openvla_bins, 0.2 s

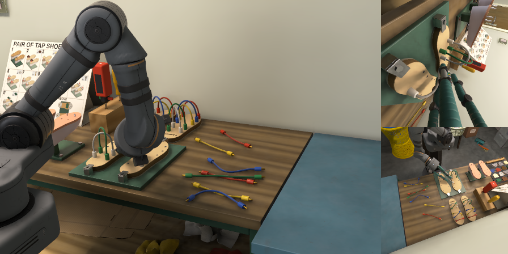R -178 46 1288, -26 13 96, -93 -31 -21, 36. Base. Camera 598, -6 -92 -39

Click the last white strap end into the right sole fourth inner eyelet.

123 126 145 125 136 134 49 128 128 128
